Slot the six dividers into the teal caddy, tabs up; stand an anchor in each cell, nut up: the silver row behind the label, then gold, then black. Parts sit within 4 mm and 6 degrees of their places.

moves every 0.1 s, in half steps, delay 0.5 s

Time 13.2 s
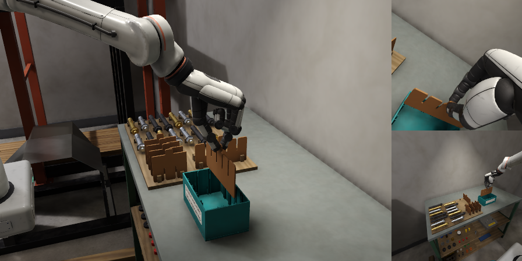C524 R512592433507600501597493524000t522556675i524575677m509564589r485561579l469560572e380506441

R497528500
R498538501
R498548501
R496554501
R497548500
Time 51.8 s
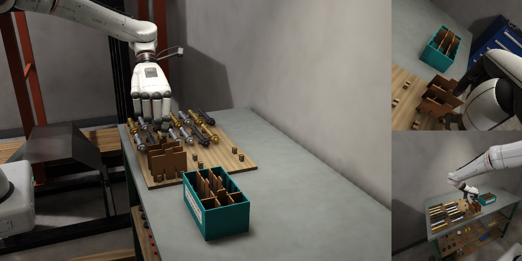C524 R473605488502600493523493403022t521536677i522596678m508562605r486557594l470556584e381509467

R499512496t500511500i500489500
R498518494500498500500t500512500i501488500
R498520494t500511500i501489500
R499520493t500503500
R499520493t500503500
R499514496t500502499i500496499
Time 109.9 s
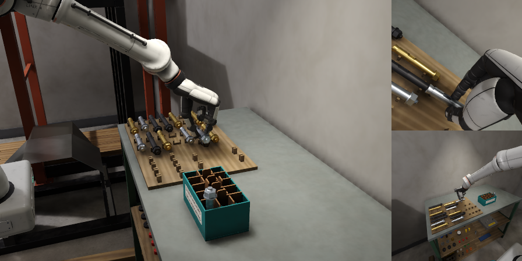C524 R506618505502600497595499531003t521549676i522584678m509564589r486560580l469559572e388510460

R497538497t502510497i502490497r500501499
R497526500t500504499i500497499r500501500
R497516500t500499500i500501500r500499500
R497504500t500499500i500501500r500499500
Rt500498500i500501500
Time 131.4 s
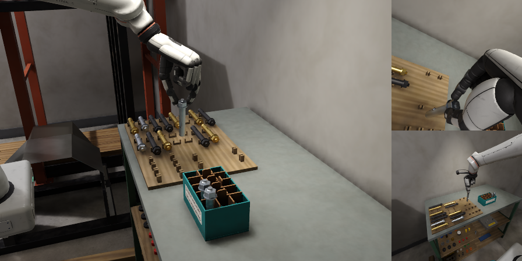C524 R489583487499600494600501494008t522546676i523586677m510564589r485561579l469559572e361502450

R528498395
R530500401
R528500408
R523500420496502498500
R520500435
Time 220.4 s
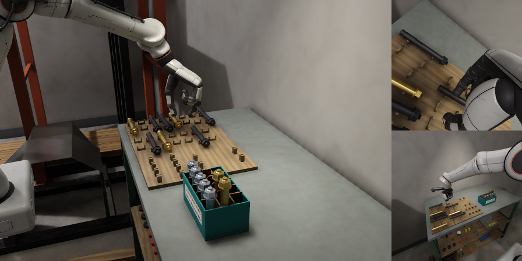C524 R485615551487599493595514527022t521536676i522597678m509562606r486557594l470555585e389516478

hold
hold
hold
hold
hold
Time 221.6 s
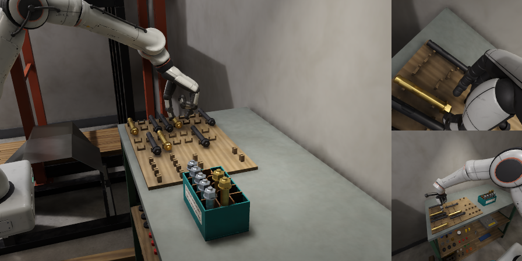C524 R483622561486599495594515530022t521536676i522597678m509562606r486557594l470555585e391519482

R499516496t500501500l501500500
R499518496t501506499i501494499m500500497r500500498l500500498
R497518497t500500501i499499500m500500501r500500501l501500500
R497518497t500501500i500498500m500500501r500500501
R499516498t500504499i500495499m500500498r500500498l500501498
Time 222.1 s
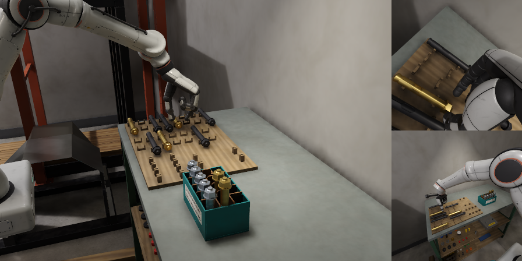C524 R482625561486599495594515531019t521538676i522595678m509562605r486557593l470555584e392519483

R497510497t500503500i500497500m500500501r500500501l500500501
Rt500497501i500497501r500500501l500500501
R496496495
R495498497t500499501i499500500
R495498497t500505499i500495498m500500498r500500499l500500499
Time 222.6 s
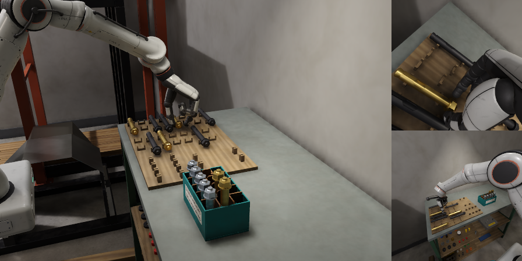C524 R482630561486599495594515531014t522541676i522592678m509562604r486557593l470556584e393521484

Rt501510498i501490497m500500496r500500496l501500496
Rt501514496i502486496m500499495r500500496
Rm500500495r500500496l501501496
Rm500500495r500500496l501501496
Rm500500495r500500496
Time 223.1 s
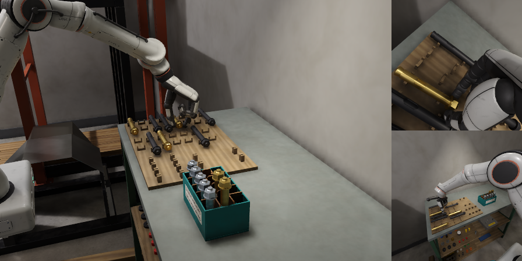C524 R482630560486599495594515531010t522543676i522588678m509562605r486557594l470556585e392520484

Rm500500496r500501496l500501497
Rm500500496r500501496l500501497
Rm500500496r500501496l500501497
R499490498503500500500m500500496r500501496l500501497
R497478497506500498500m500501496l500501497
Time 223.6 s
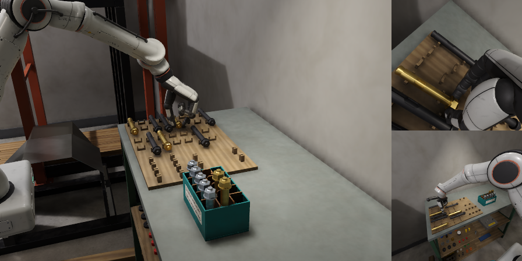C524 R482631560486599495594515531007t522546676i522586677m509562597r486557587l470557578e392520484

R496460498511500494500r499502498l500501498
R494442502515502490500m500502498
R490430510520502489500
R488426520521500488500r500502499
R484432531516500492500
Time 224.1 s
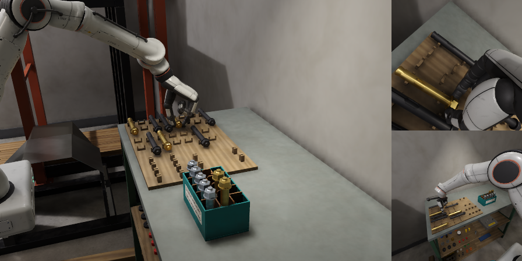C524 R481629560486599497594514531007t522546676i522586677m509562591r486558581l469559573e392519483

R481440544509500495500
R482450554504500499500
R479458563
R480468555
R483468542
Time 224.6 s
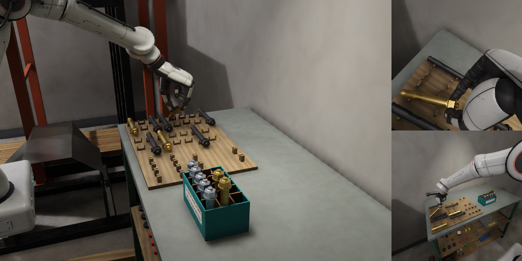C524 R479612566496599513595499531008t522546676i522586677m510564589r486561580l469559572e383512476

R490458523
R497446503
R502440480
R509440457
R515448436497502500500
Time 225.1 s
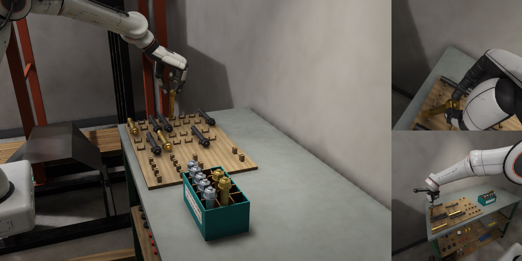C524 R474602581497599515595499531008t522546676i522586677m510564589r486561579l469559572e382514481

R518462421496508501500
R519476410493512501500
R523482401490514500500
R523486399489514499500
R523488399489514499500
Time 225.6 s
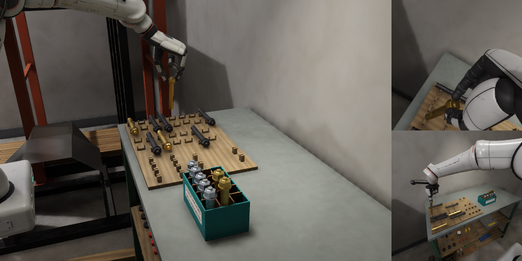C524 R476588574497599514595498531008t522546676i522586677m510564589r486561579l469559572e379510475

R523486399487514500500
R525486397487516500500
R525488397487516500500
R524488396487514500500
R523486399487514500500
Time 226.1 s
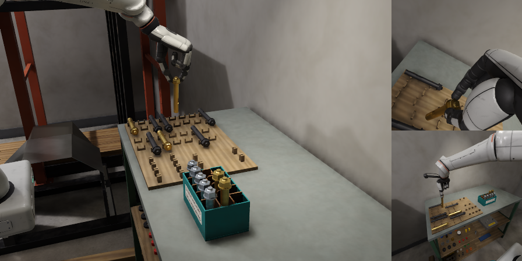C524 R482584548499600508598500518008t522546676i522586677m510564589r486561579l469559572e374506465

R524486396486516499500
R523488399486516499500
R523488399487516500500
R524486396487514500500
R523486399489514499500
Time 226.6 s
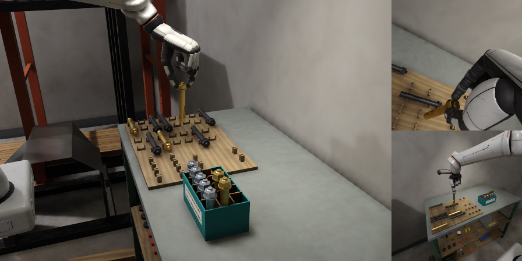C524 R489581520499600498600501504008t522546676i522586677m510564589r486561579l469559572e371504459

R525488397487514497500
R525490397486514499500
R525490397487514500500
R525492397492510499500
R524494396494506499500
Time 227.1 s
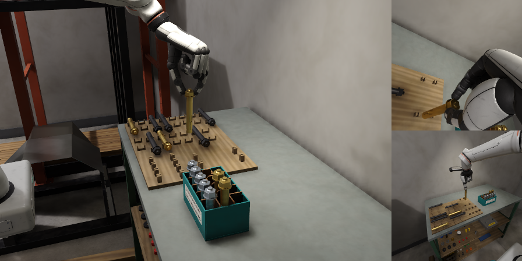C524 R496578492499599488599500490008t522546676i522586677m510564589r486561579l469559572e370504455

R522498394496504498500
R522498397
R520500401
R518498411
R514498429
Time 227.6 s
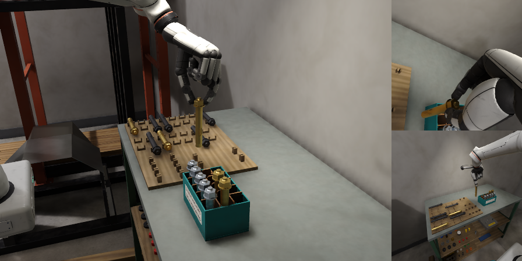C524 R502576464497598481598499480008t522546676i522586677m510564589r486561579l469559572e372504452

R510498446
R505498465
R502496480
hold
R499496498
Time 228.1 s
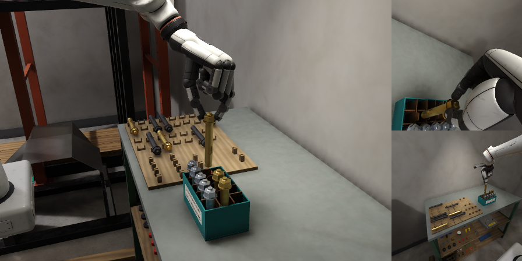C524 R508577439497598481598499479008t522546676i522586677m510564589r486561579l469559572e374504448

R497496500497500500500
hold
hold
hold
hold
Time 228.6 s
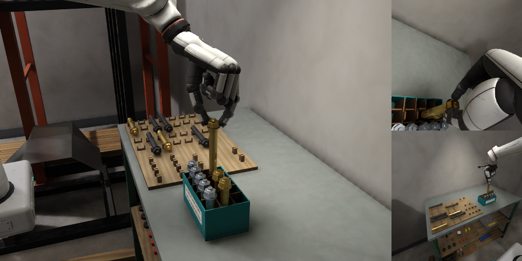C524 R509577434497598480598498479008t522546676i522586677m510564589r486561579l469559572e375504447

hold
hold
hold
hold
R497500497502500499500
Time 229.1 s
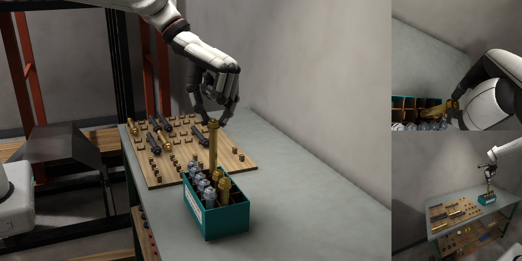C524 R509577433497598479598498479008t522546676i522586677m510564589r486561579l469559572e375504447

R497504493503500497500
R495504491505500496500
R497506493
R496520495500500497500
R497536500
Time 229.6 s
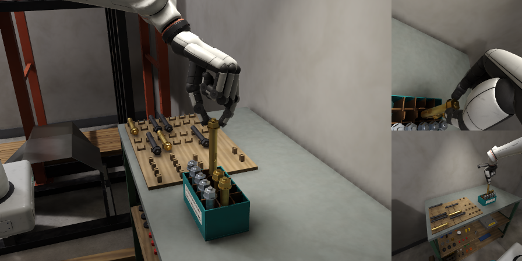C524 R509577433498598480598498479008t522546676i522586677m510564589r486561579l469559572e375504447

R497554500
R498566501
R497574500
R497566500
R496552501
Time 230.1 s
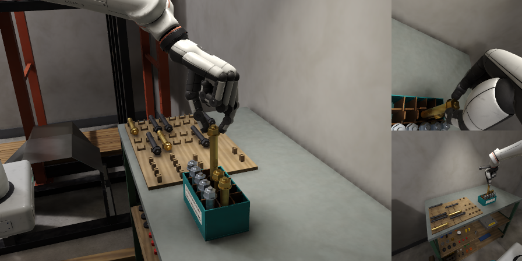C524 R509583432500598482598496479008t522546676i522586677m510564589r486561579l469559572e374504446

R497532500
R497518500
R497512500
R497504500
hold
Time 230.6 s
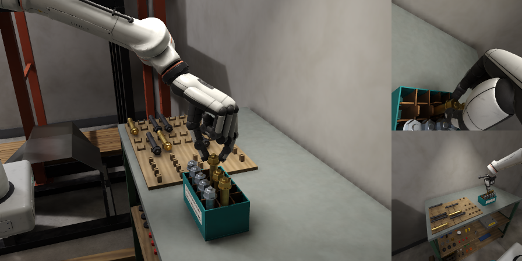C524 R509601432500598481598497479008t522546676i522586677m510564589r486561579l469559572e378505446

R497500500
hold
Rt501508498i501491497
Rt500503499i500497499
Rt500499500i500501500
Rt500499500i500501500
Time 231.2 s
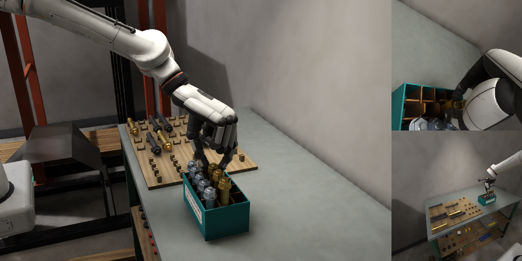C524 R509605432500598481598496479009t521545676i522587677m510564589r486561579l469559572e379506446

Rt500498500i500502500
Rt500498500i500502500
Rt500494500i499506500m500499502r500499502l500499502
Ri499506500m500501505r500500505
Rt500495501i499505501m500500507r500498505l501497507
Ri500503501m500496508r500495506l501499504
Ri500501500m499498509r500497506l502497505
Rm499500507r500498505l501498504
Rm499502505l501498504
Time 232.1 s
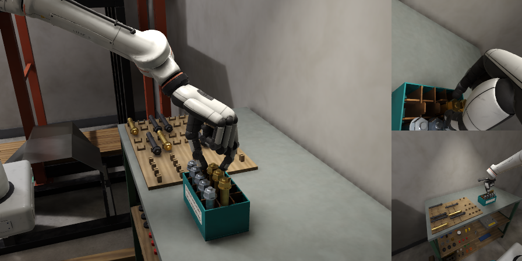C524 R509605432500598481598496479018t521539676i521593677m510564591r486560582l469558574e379506446

Rm500500503r500500503
Rm500500502l500501502
Rr500501502
Rm500500501r500501502l500501502
R498500501
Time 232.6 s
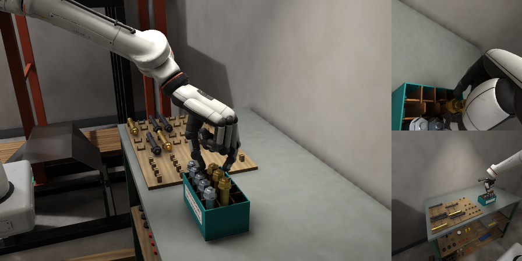C524 R509605432500598481598496479022t521537677i521597678m509562603r486556591l470554582e379506446

R497500503
hold
Rt500499500
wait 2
R497482500
R498466501
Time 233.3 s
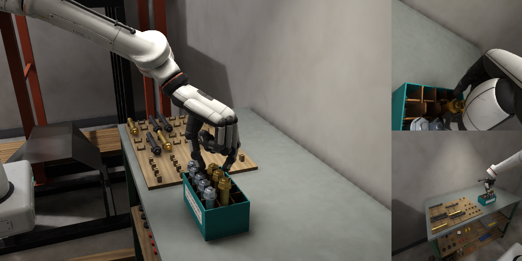C524 R509605432500598481598496479021t521537677i521597678m509561605r486557594l470555585e379506446

R496450508
R491450518501500502500
R483462537503496503500
R476480556504490505500
R466494576505486506500
R460500594506484508500
R458506604506482508500
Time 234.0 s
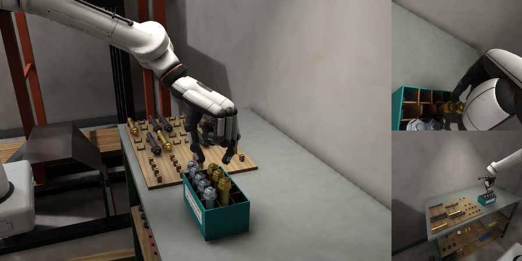C524 R508597433500598481598496479022t521536677i521597678m509561605r486557594l470555585e376505447

R456514605508482509500
R457526602508480509500
R457536602509480508500
R457542602509480508500
R459542598509482508500
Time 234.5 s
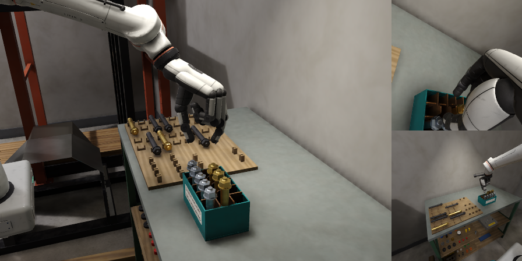C524 R500594453497599485600501490022t521536677i521597678m509561605r486557594l470555585e369503449

R460544600510482510500
R460544600510482510500
R460544597509482508500
R460544594509482508500
R468542575508486507500
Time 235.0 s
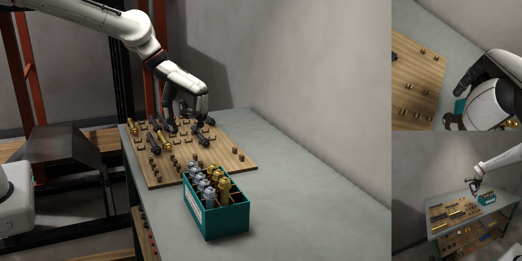C524 R489603482493599489599508509022t521536677i521597678m509561605r486557594l470555585e368503452

R476540553507490505500
R486536530507494502500
R493528511
R497516500503500500500
hold
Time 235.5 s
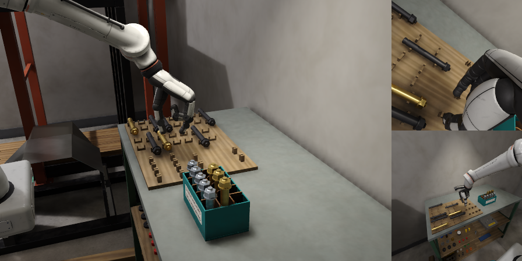C524 R478615509486599493595515526022t521536677i521597678m509561605r486557594l470555585e373505457

hold
R499498498
R499500498t500503500i500498500
R499504498
R497510497t501507499i501494499m500500498r500500498l500500498
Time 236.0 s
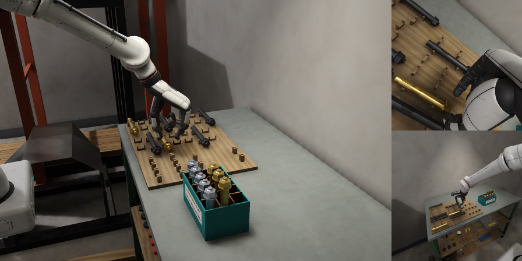C524 R475622515485599495594516530022t521536677i521597678m509561605r486557594l470555585e376505459

R497514497500498500500t501500500i500499500m500501500r499500500l501500500
R497514497t500504499i500495499m500500499r500500499l501500499
R497514497t500499501i499500501m500500502r500500501l500500501
R499516498502500499500t500502500i500498500m500500501l500500499
R499516498t501508498i501492498m500500497r500500497l500501497
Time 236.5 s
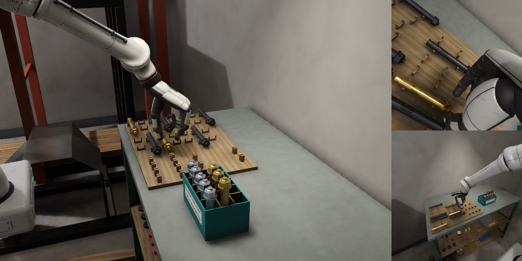C524 R475623514485599495594516530017t521540676i522595678m509561605r486557593l470555585e376506459

R499516498t500499500i499500500m500501501r500500501l501500500
R499516498i499503501r500500501
R499514498i499502501
R496508498t500499500i500499500l500500501
R495502497t500504499i500495499m499500499r500500499l500500499
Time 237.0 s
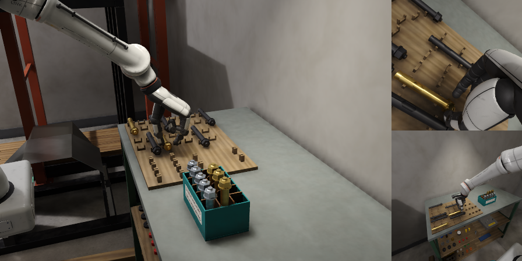C524 R475628514485599496594515531011t522544676i522590677m509561604r486557593l470556583e378506460

R495498497t500508498i501492498m500499495r500500496l500501497
R495498497t501513497i502487496l501500496
Rt501512497m500500495r500500496l501501496
Rt501512497i501490497m500500495r500500496l501501496
Rr500500496
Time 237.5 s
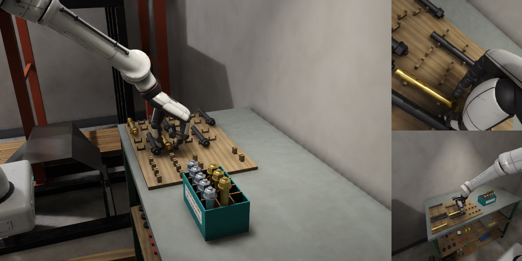C524 R475631514485599496594515531013t521542676i522590678m509562605r486557594l470555584e379507461

Rm500500496r500501496l500501497
Rt501512497i502489497m500500496r500501496l500501497
Rm500500496r499501496l500501497
Rm500500496r499501496l500501497
Rm500501496
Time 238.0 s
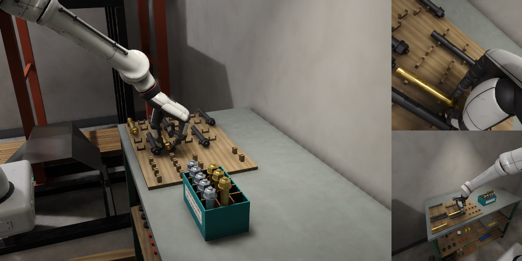C524 R475631514486599496594515531007t522546676i522587677m509562597r486557587l470557578e378507460

Rr500502498l500501498
R497496500m500502498
R497486500503500497500
R497470500506500495500r499502499
R494452499512500493500
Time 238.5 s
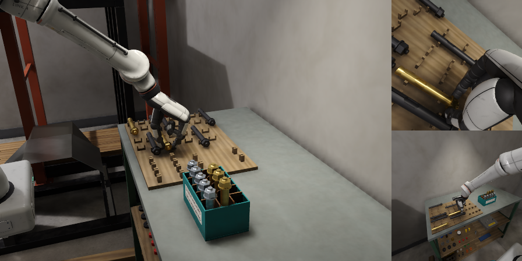C524 R475631514486599496594515531007t522546676i522587677m510562591r486558581l469559573e378507460

R491440505517500489500
R489432514518502488500
R486430524518502491500
R483436537513500494500
R482444548
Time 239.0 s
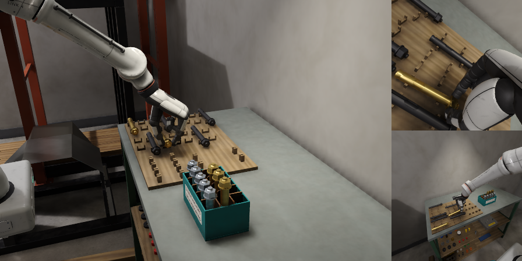C524 R474625515489599501594510532008t522546676i522587677m510564589r485561580l469559572e374505458

R480456558502500499500
R479464563
R480470555
R486468540
R492456519
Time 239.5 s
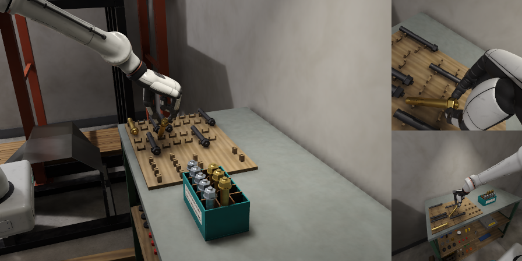C524 R471608524497599513595498531008t521547676i523587677m510564589r485561579l469559572e363502452

R500444497
R508442475
R517444455t502512497
R526452437496506501500
R535460425491514502500
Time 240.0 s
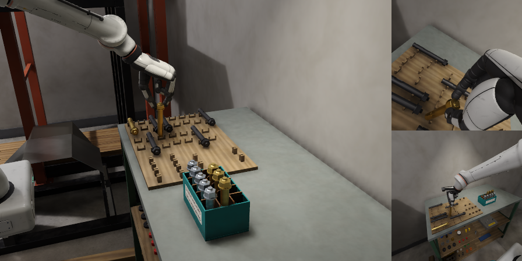C524 R467599536498599513595498531008t521547676i523587677m510564589r485561579l469559572e361502453

R541472418487520500500
R547478413484522500500
R548482410482524500500
R546482411480524498500
R547482413482524497500
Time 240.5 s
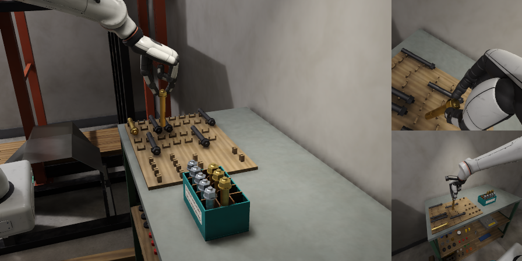C524 R472586523498599511596499526008t522547676i522587677m510564589r485561579l469559572e358502450

R549482411482524500500
R548484410482524500500
R549482408480524498500
R546484411482522497500
R542486409483518498500
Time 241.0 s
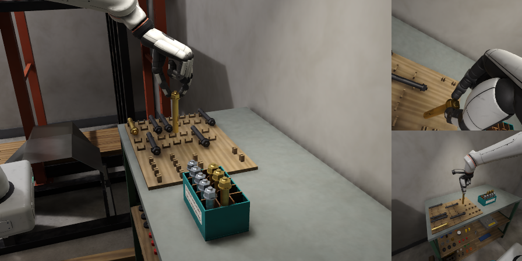C524 R485581499500600497600500504008t522547676i523587677m510564589r485561579l469559572e361502450

R537490403486514499500
R531494402490510498500
R523496401
R518498405
R514498422499502498500
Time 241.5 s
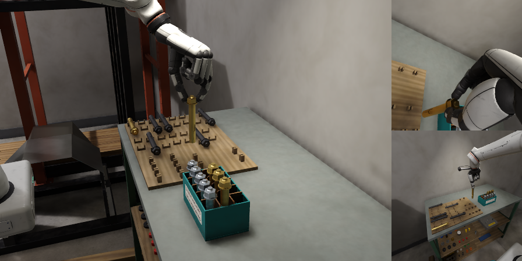C524 R498577474498599483599500484008t522547676i523587677m510564589r485561579l469559572e369503452

R511500437
R506498457
R504498471
R501496486
hold
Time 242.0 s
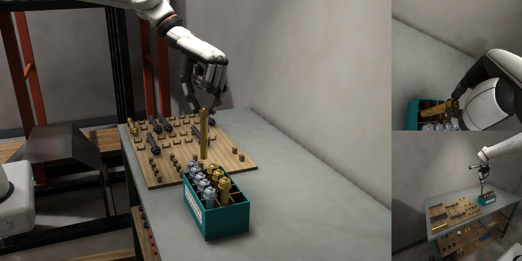C524 R505577449497598480598499479008t522547676i523587677m510564589r485561579l469559572e372504449

hold
hold
hold
hold
hold
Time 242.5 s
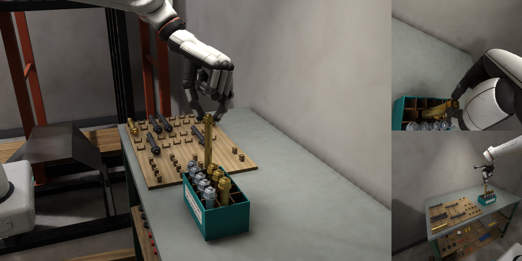C524 R506577442497598480598499479008t522547676i523587677m510564589r485561579l469559572e373504448

hold
hold
hold
R496500495502500499500
R495504491503500497500
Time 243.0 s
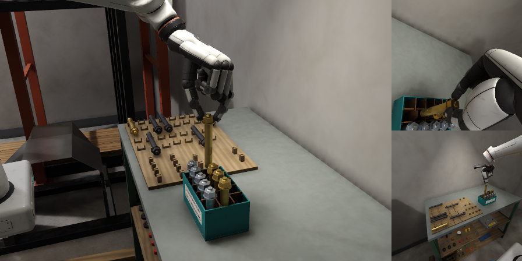C524 R506577442497598479598498479008t522547676i523587677m510564589r485561579l469559572e372504448

R494504489505500496500
R495508491
R496520495502500496500
R497536500
R497554500500500500500
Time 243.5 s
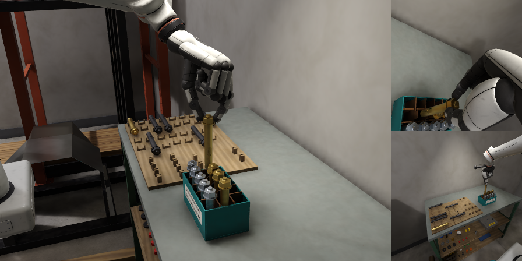C524 R506578441498598480598498479008t522547676i523587677m510564589r485561579l469559572e372504448

R497566500
R497572500
R497566500
R497546500
R497532500
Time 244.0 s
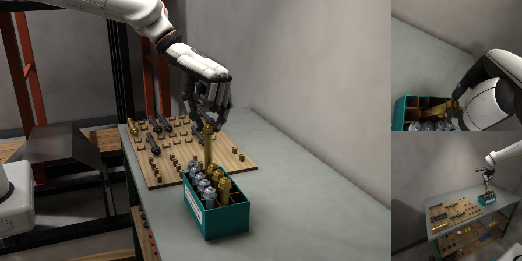C524 R506586440500598482598496479008t522547676i523587677m510564589r485561579l469559572e372504448

R497520500
R497514500
hold
hold
R499502498t501509498i501491498
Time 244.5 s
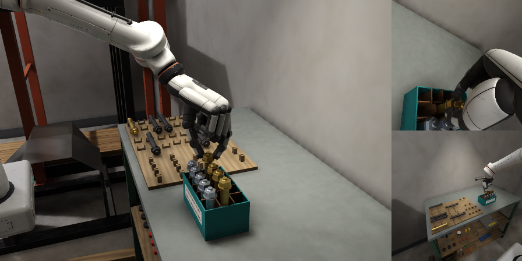C524 R506602440499598482598497479008t522547676i523587677m510564589r485561579l469559572e376505448

Rt500503499i500497499
Rt500499500i500501500
Rt500499500i500501500
R497500500t500498500i500502500
Rt500498500i500502500
Rt500493500i500506500m500499502r500499502l500499502
Rm499501505r500500505
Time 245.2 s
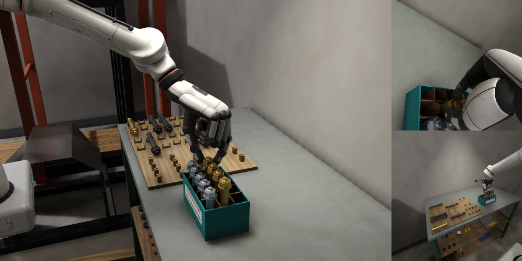C524 R506605440500598482598496479009t522546676i522588677m510564589r485561579l469559572e377505448

Rt499494501i499504501m499500507r500498505l501497507
Ri499502501m500498507r500497509l501499504
Ri499501500m500499505l501498507
Rt500499500m500500503r500501505l501499506
Rm500500503r500500503l501499505
